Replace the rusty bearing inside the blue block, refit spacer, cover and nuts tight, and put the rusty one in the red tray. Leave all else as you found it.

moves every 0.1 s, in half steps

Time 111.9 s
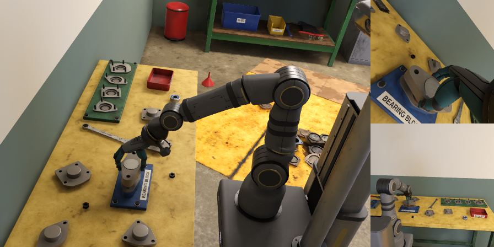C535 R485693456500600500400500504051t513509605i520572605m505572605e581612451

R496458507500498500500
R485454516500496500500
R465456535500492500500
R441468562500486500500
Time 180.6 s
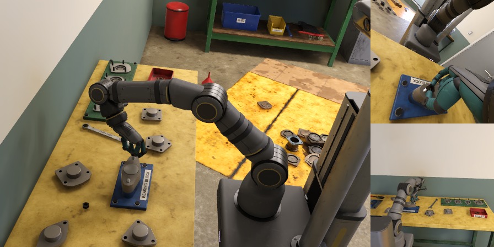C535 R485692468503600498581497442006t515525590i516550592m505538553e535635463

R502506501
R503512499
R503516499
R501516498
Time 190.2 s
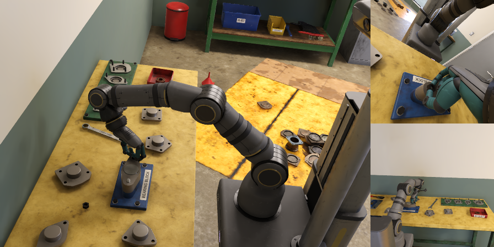C535 R485696468503600498583497444004t515527589i515551591m505536559e534636462

R499498504500612500500m500500497
R499498504500630500500
R499498504498636499500
R499498504498638499500m500500498
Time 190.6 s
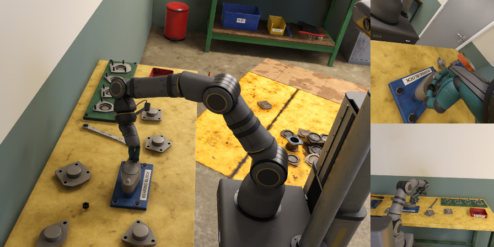C535 R484696468501600497521497402004t514527590i515550591m505536556e542628464

R499498504500640500500
R502498504500640500500
R502498504500638500500m500501498
R502498504500638500500
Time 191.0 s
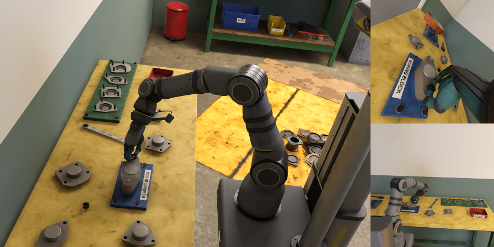C535 R484696469499600497445497416004t514527590i515550591m505537554e557618461

R503498502500634500500
R503500502500632500500
R503498502500618500500
R503500502502600501500
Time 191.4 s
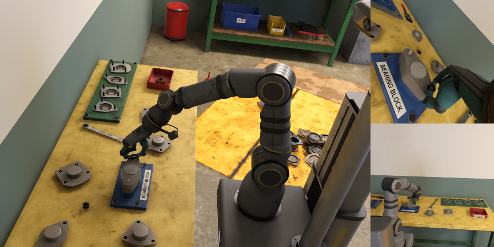C535 R485696469498600499403498475004t514528590i515551591m505537553e573613456

R503500502502582501500
R503500499502570501500
R503498499502562501500
R503498499502560501500
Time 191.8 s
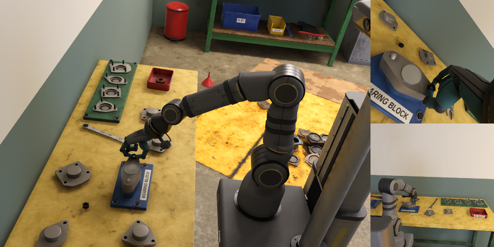C535 R485696469497600500401497515004t515528590i515551591m505537553e579612454

R503500499502560501500
R501500498502562501500
R503500499503568499500
R502498501503576499500
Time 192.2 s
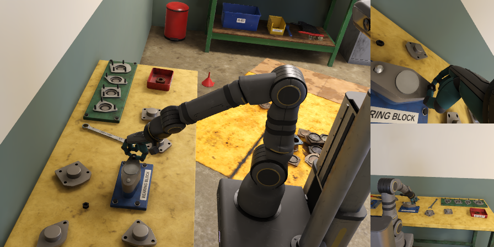C535 R485696469498600500413498549004t514528589i515551591m505537553e579612452

R502498501503592499500
R500498500503610499500
R501498498504626501500
R499498497504634501500
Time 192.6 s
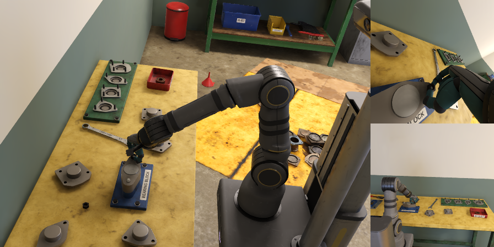C535 R486696469499600502458498591004t515528590i515551591m505537553e571613452

R499498497504638498500
R499498497503638499500
R499498497501638498500
R498498499501638498500
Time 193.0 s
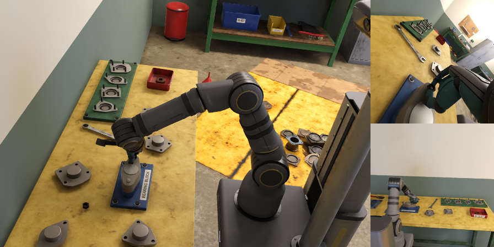C535 R486696468500600502535498594004t515528590i515551591m505537553e553620453

R498500499501638498500
R498500499501636498500
R498498499501606498500
R498498499499564497500
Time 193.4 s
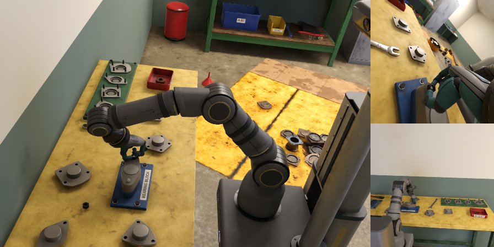C535 R485696468503600502587497548004t515528590i515551591m505537553e539630454

R500498500
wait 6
R502496501
hold
hold
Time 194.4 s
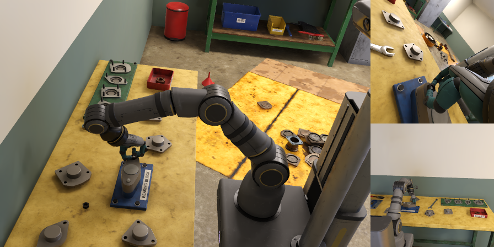C535 R485696468503600501590496543004t515528590i515551591m505537553e537632455

Rt501513494i503486492
R502496501500498500500t500506498i501493497
R502494501t500499500i500499500
R502494501500490500500i500501500
R502494501500452500500t500499499i500502499
R502496501500410500500t500499499i500502499
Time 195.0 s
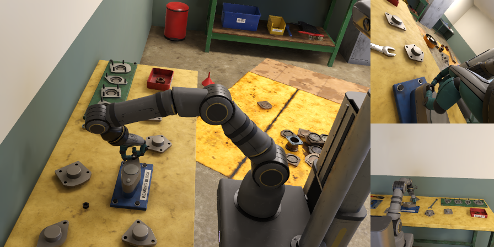C535 R486695468503600501587496549007t515525590i515553592m505537553e538630454

R503496502500376500500t500496500i500504499
R503496502500362500500t499494501i499506500m500499504
R501498503500358500500t499494500m500500505
R501498503500358500500t499498500m500500505
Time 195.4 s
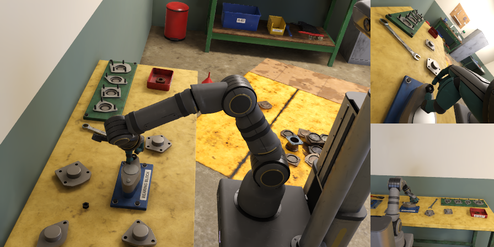C535 R486695468502600503541497591014t514521591i514557591m505537555e552620452

R501498503500358500500m500500505
R501498503499358502500t500501500m500500504
R501500503499358502500m500500503
R501500503499362502500m500500502
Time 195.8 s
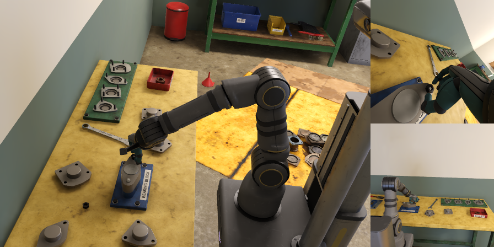C535 R486695469499600503453497588016t514520590i514559591m505537561e571613452

R499500502500376500500
R497500501500394500500
R496498502499412502500
R496498502499426502500
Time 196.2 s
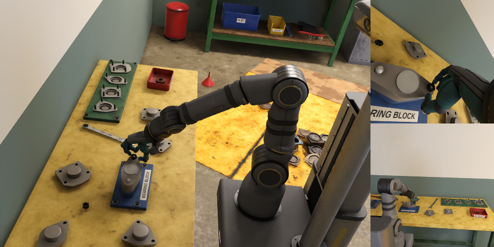C535 R486695469498600501409498542016t514520590i514559591m505537562e580612452

R495498504501432503500
R496498502502434501500
R496500502500432500500
R497498501500424500500
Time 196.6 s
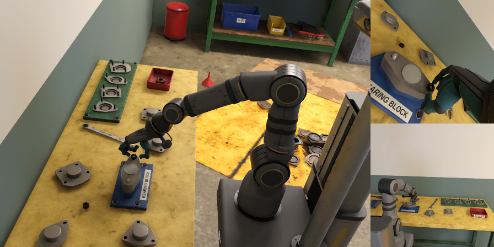C535 R486695469498600500400498506016t514520590i514559591m505537562e580612454

R496498499499406502500
R492496497498386503500
R491496499498370503500
R493498500498362503500
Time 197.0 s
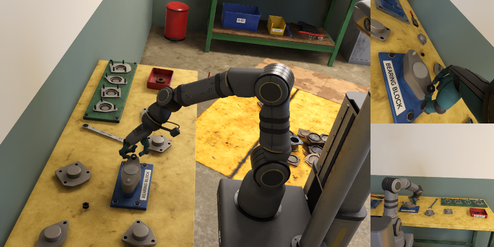C535 R485695469498600499414498450016t514520590i514559591m505537562e570613456

R496500499499358502500
R499500497497358501500
R499502497498358499500
R501502498498358499500
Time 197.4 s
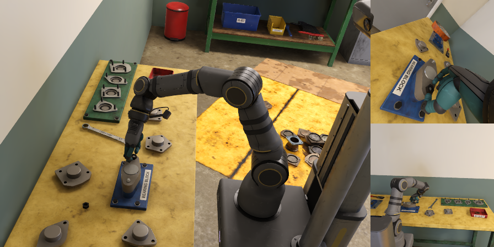C535 R484695468499600497477497403016t514520590i514559591m505537562e552621460

R501504498498358499500
R501502498498358499500
R502502497498358499500
R501500498498372499500
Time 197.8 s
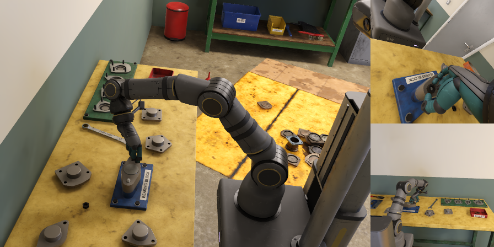C535 R485695468502600497555497417016t514520590i514559591m505537562e538632463

R501500498498412499500
hold
hold
hold
